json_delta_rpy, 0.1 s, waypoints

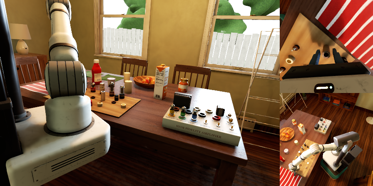R 244 602 57, -1 0 -100, 36 93 0, 42. Base. Camera -117 -536 400, 65 69 -32, 74 -67 6

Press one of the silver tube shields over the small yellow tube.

{"arm": {"position": {"x": -0.1, "y": 0.1, "z": 1.1}, "rotation": {"roll": 0.1, "pitch": -0.5, "yaw": 0.5}, "grip": 0.03}, "base": {"forward": 0.5, "left": 0.0, "turn_left": 0.0}}
